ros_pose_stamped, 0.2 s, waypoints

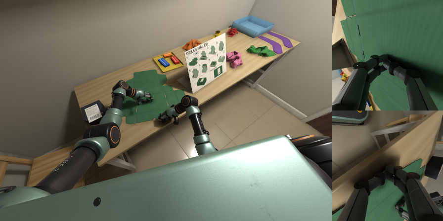R 445 -66 13, 9 65 -75, 1 76 65, 0, tips 0 -2 143, 12 4 146, -12 4 147. L 629 -17 13, 9 -63 -77, 4 77 -63, 0, tips 0 -1 141, 12 -9 147, -12 -5 147. Base. Camera 111 -15 671, 51 -12 -85, -23 -97 0
right_pose: {position: {x: 0.4452, y: -0.0657, z: 0.0133}, orientation: {x: 0.023, y: 0.936, z: 0.349, w: 0.041}}
right_gripper: {position: 0.0000}
right_thumb: {thumb_x: 0.0000, thumb_y: -0.0021, thumb_z: 0.1433}
right_index: {index_x: 0.0115, index_y: 0.0038, index_z: 0.1463}
right_middle: {middle_x: -0.0115, middle_y: 0.0042, middle_z: 0.1474}
left_pose: {position: {x: 0.6291, y: -0.0167, z: 0.0127}, orientation: {x: 0.001, y: 0.940, z: -0.337, w: 0.049}}
left_gripper: {position: 0.0000}
left_thumb: {thumb_x: 0.0000, thumb_y: -0.0012, thumb_z: 0.1413}
left_index: {index_x: 0.0115, index_y: -0.0086, index_z: 0.1470}
left_middle: {middle_x: -0.0115, middle_y: -0.0052, middle_z: 0.1467}
base: {forward: 0.0000, left: 0.0000, turn_left: 0.000}

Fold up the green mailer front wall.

right_pose: {position: {x: 0.4565, y: -0.0660, z: 0.0244}, orientation: {x: 0.049, y: 0.930, z: 0.347, w: 0.109}}
right_thumb: {thumb_x: 0.0000, thumb_y: -0.0024, thumb_z: 0.1436}
right_index: {index_x: 0.0115, index_y: -0.0002, index_z: 0.1443}
right_middle: {middle_x: -0.0115, middle_y: 0.0002, middle_z: 0.1444}
left_pose: {position: {x: 0.6182, y: -0.0169, z: -0.0115}, orientation: {x: 0.001, y: 0.945, z: -0.326, w: 0.036}}
left_thumb: {thumb_x: 0.0000, thumb_y: 0.0018, thumb_z: 0.1431}
left_index: {index_x: 0.0115, index_y: 0.0023, index_z: 0.1441}
left_middle: {middle_x: -0.0115, middle_y: 0.0016, middle_z: 0.1443}
